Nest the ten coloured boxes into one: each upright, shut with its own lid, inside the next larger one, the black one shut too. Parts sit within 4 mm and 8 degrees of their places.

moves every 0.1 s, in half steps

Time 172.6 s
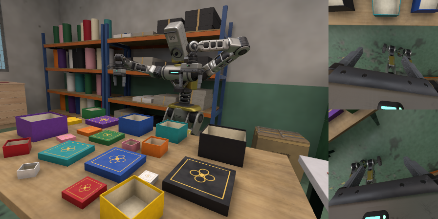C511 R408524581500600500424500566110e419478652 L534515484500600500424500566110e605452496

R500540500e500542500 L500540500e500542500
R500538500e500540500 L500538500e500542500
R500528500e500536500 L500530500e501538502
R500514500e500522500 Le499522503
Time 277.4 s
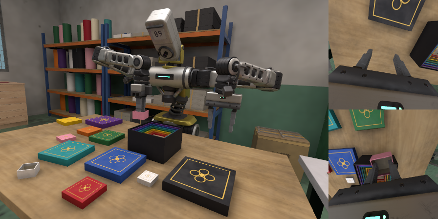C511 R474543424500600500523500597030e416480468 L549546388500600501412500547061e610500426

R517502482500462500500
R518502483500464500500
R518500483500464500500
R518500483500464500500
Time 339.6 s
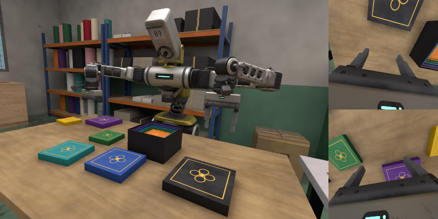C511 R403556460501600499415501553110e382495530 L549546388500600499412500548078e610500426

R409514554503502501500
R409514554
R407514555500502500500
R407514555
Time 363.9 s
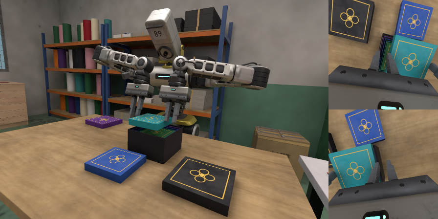C511 R468543415486595474411500546020e418479468 L505543395487595473411501546019e585498407

R532514508499502498500 L527516508
R518512504 L512514505
R507510501 L504510503
R504508498 L499506503
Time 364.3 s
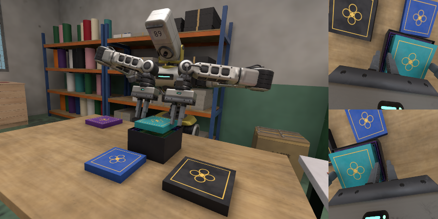C511 R474546416486595474412500548020e420480466 L510546396486595473412500547019e590499409

R502504499 L499504503
hold
hold
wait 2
R501508497 L498510501
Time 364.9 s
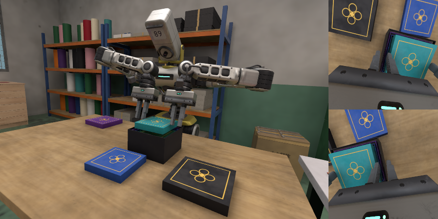C511 R474546416486595474412500548020e420480465 L510546396486595473412500547019e590500409

R501518497 L497518499
R501524497 L497524499
R502522499 L496524502
R502518499500500500500 L497520504
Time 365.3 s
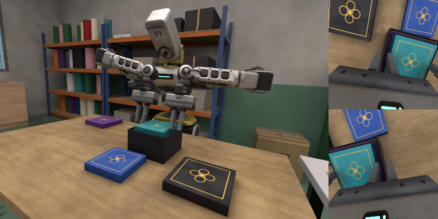C511 R474551416486596474412500548020e420482465 L510551396486595473412500547019e590501409

R502514499 L499514503
R502510499 L498508501
R500506500 L498506501
R498502501 L500504500
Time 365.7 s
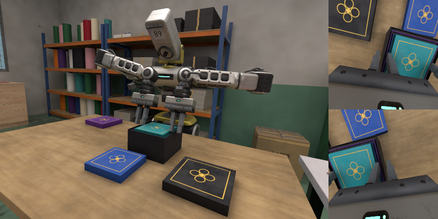C511 R474553416485596474412499548020e421483464 L510553396486595473412500547019e590502409

R496500502 L504502498
R495500503
hold
hold
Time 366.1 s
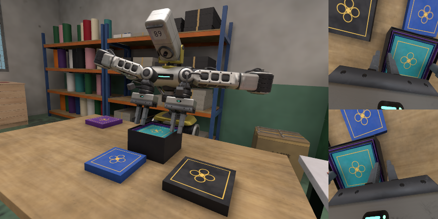C511 R473553417486596474412500548021e420483465 L511553396486595474412500547020e591502410

hold
hold
R496488497 L499488498
R491476491502500499500 L493476492502500499500
R472472470504498498500 L473472471504500498500
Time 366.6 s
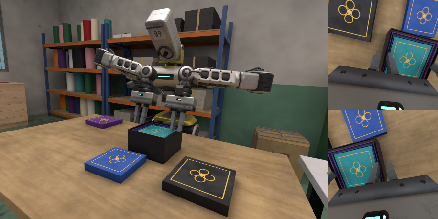C511 R473551416486596474412500548021e419482465 L511551395486595474412500547020e590501409

R451478447507496496480e491500505 L452476449507498496480e444484472
R435490431509496495500e487512505 L437488434509496495500
R428500423509496495500 L430498426509494495500
R426508419509496495500 L428510423509496495500
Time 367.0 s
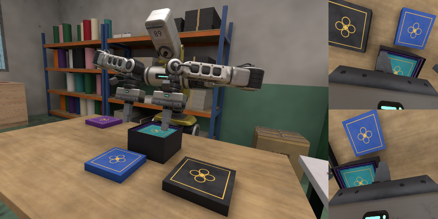C511 R460548402490597480411500545000e417485466 L498547382490597480411500545000e575499403

R426516419507494496500 L430518422509496495500
R432532425507494496500 L437536430507496496500
R439548433505496497500 L445552441505496497500
R459556454504498498500 L466560462504498498500
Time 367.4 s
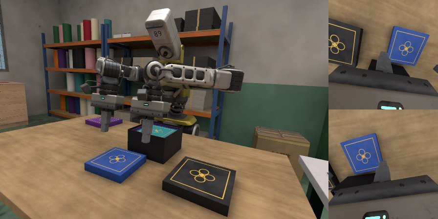C511 R445554386494599486409501542000e423493461 L484554367494599486409500542000e556502400

R478556476 L482554480502498499500
R493542490 L495540491e489514501
R498526496 L498524496e498506501
R501514497500500500500 L500514500e503504501
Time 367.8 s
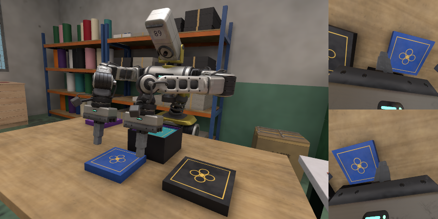C511 R442563383494599486409500542000e426499459 L482563365494599487409500542000e551506400

R500510500 L501510502e503504501
Le502498499
R500502500
hold
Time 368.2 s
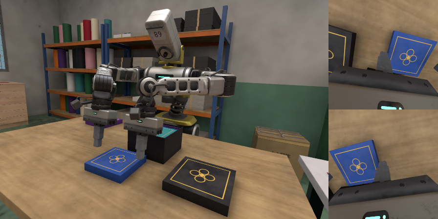C511 R442565383494599487409500542000e426501459 L482565365494599487409500542000e552506400

hold
L500500500
hold
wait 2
R500510500500498500500 L500510500
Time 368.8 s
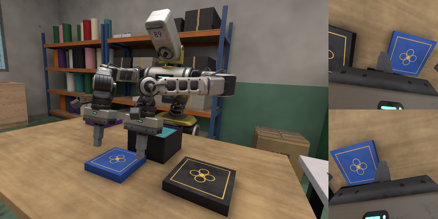C511 R442564383494599486409500542000e426501459 L482564365494599486409500542000e552506400

R500520500 L500520500
R500526500 L500526500
R501526502 L500526500
R501520502 L500522500
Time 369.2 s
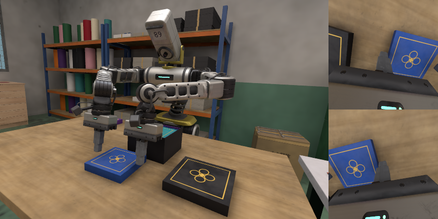C511 R442569383494599486409500541000e427503459 L482569365494599487409500542000e551508400

R500514500 L500514500
R500508500 L500508500
R502506499 L498506501
R504504498 L495504503
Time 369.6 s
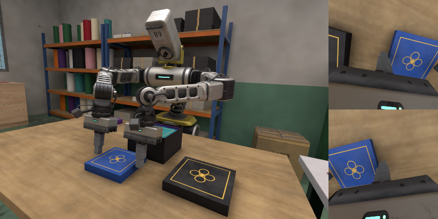C511 R442571383494599486409500541000e427504459 L481572365494599487409500542000e551509400

R507502496 L493502504
R509500495 L492500502
R510500497 L492498502
L495498503
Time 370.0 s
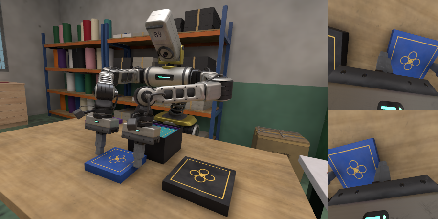C511 R444572382494599486409500541000e429505458 L480572366494599487409500542000e550510400

R502498499
R502486499 L498488501
R502470499 L500470500
R500446500 L498446501
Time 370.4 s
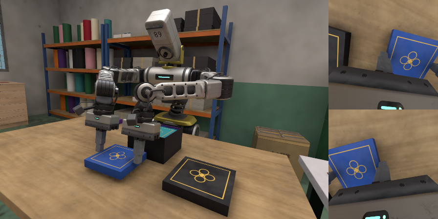C511 R444567382494599486409500541000e429503458 L480567366494599486409500542000e550508400

R500426500 L498426501
R500414500 L498414501
R504412503500500500500 L501410502
R515418515 L512416514
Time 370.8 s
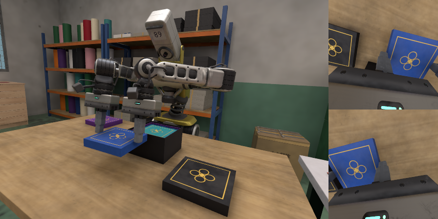C511 R444549383494599486409500541000e428494459 L480549366494599486409501542000e550501400

R530430529500502500500 L525430530500502500500e535460501
R549458553e470458521 L546458550501504502500e564476500
R566484571500504500500 L561484567501504502500e578496505
R575500580 L571500575500504500500e588504511
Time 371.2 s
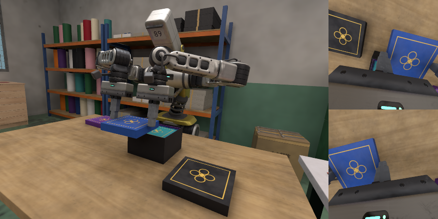C511 R455542395492599486410499543000e422485463 L491542377493599486410500544000e562496400

R575504580501504497500 L569504576500506500500e584506516
R573504579501506497500 L568504575e577502520
R568504575 L563506570502504499500
R556506561502504499500 L551508556502504499500
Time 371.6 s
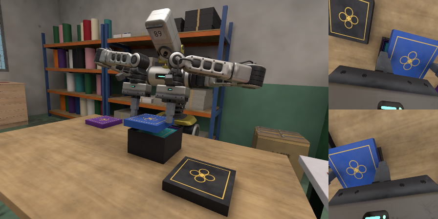C511 R469542409493599486411500546000e420482465 L504542391493599485411501546000e579497404

R542510543 L537510543
R526510527 L524510528503502501500
R515508515 L513508516
R508508507 L507508508
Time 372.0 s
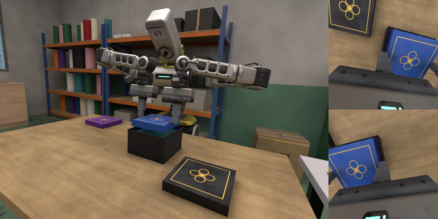C511 R475544416493599487412500547000e421481465 L510544397493599486412500548000e585498407

L502508504
R502504499
L498502501
hold
hold
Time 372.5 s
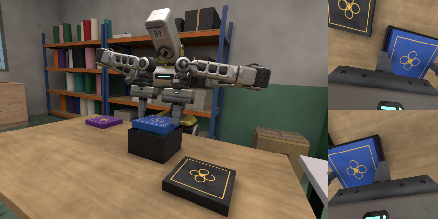C511 R475545416493599487412500547000e421482465 L510545397493599487412500548000e586499407

hold
R503510501499502498500 L500508500
R503520501 L500516500501502497500
R502524499 L500524500
R500524500 L498524501
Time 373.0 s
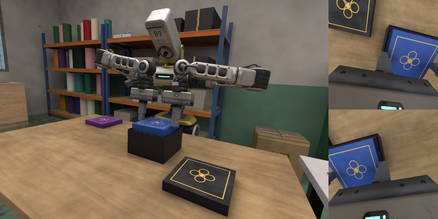C511 R475548416493599487412500548000e421484464 L510548397494599487413501548000e585500407

R500520500 L498520501
R500514500 L498514501
R502508499 L500510500
R502506499 L500506500
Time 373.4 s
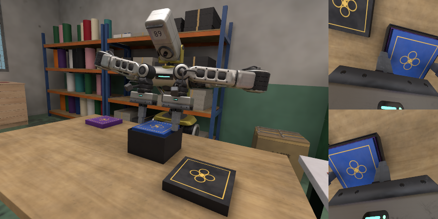C511 R475552416493599487412500548000e420485464 L510551397494599487412501548000e585501407

R498502501 L502504499
R495500503 L504502498
hold
R497500499
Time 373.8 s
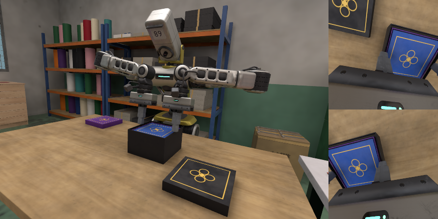C511 R475552417493599487412500548000e420485464 L510552397494599487413501549000e586501407

hold
hold
hold
R500488500 L500488500
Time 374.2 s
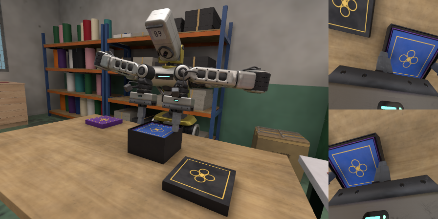C511 R475552416493599487412500548000e420486464 L510552397494599487413501548000e586501407

R500474500 L500474500
R500468500 L500468500
R500472500 L500472500
R500482500 L500482500
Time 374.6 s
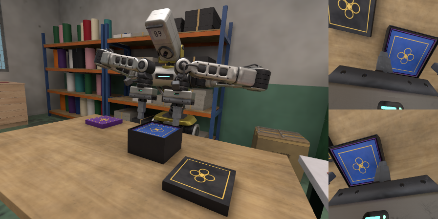C511 R475546416493599487412500548000e420483465 L510546397494599487413501548000e586499407

hold
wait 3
B499500499
B497500489
B494500472
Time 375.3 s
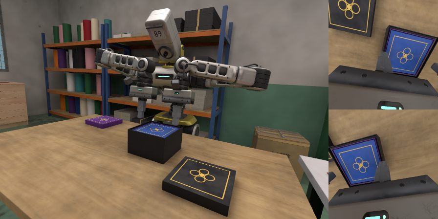C511 R474546417493599487413500549000e420482466 L509546397494599487413501549000e585499407

R497500502 L497500502 B491500455
B488501446
B488501448
B491500459
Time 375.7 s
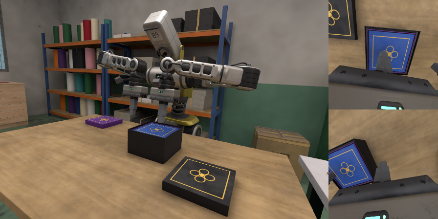C511 R463546428491599488421500561000e416482484 L495546403492599488421501561000e571499401

B496500477
hold
R503500497 L503500497
hold
